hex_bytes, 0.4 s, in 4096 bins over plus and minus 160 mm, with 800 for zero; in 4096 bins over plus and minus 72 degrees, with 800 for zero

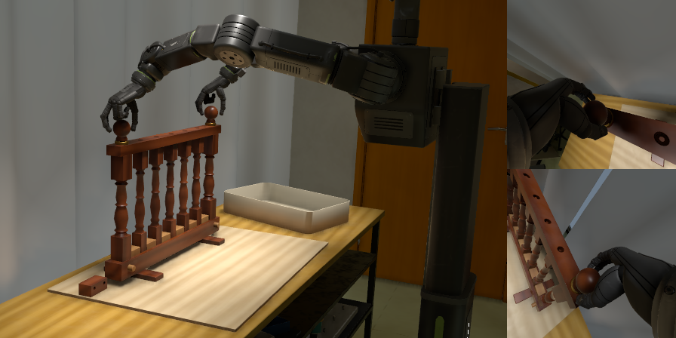R -124 235 2172, 2 100 0, -99 2 -10, 49, tips 12 8 105, 20 71 105, 6 70 106, -9 33 53, -18 33 47. L -329 236 1719, 0 100 0, 90 0 44, 50, tips 13 -8 105, 20 -70 105, 6 -71 105, -9 -33 54, -18 -33 48. Base. Camera 658, 1 19 98, 100 -4 0

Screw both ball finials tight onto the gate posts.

8038007FF7FC7FB7BC63380080080080080080080080080080080D8077FE7FA80C8007F57FE7FF8087BD62F8008008008008008008008008008007F38077FE80480E800800800
